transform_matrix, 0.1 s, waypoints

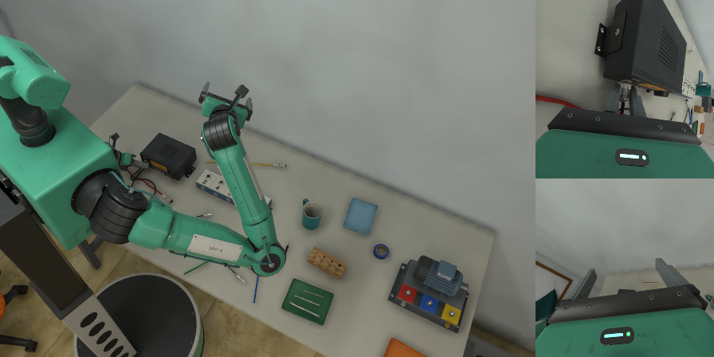R 494 -179 1518, 71 64 -31, 54 -77 -34, 110. L 418 301 846, 65 -35 -68, 20 -78 59, 17. Base. Camera -119 -868 2388, 45 39 -81, 68 -74 2
right matrix: 0.458 0.540 0.706 0.494 -0.071 -0.769 0.635 -0.179 0.886 -0.341 -0.314 1.518; gripper: 0.110
left matrix: 0.735 0.205 0.647 0.418 0.522 -0.780 -0.346 0.301 0.433 0.592 -0.680 0.846; gripper: 0.017
base: 0.000 0.000 0.000

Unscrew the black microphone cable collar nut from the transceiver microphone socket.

right matrix: 0.457 0.540 0.707 0.495 -0.073 -0.769 0.635 -0.181 0.886 -0.341 -0.313 1.518
left matrix: 0.699 0.135 0.703 0.417 0.655 -0.515 -0.553 0.300 0.287 0.847 -0.448 0.844; gripper: 0.010
